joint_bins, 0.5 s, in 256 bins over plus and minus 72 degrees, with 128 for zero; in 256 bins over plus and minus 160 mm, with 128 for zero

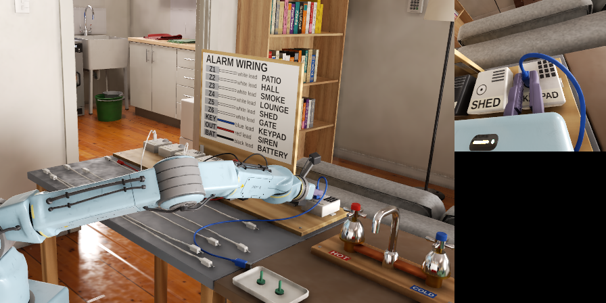R joints 76 71 59 63 -133 9 -107, 621 -617 845, 81 -48 -32, -51 -86 1, 11. Torso joints 356. Base. Camera -759 -726 1344, 93 25 -28, 27 -96 4

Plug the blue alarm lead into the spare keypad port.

127 127 127 128 129 127 128 92 129 128 128 128
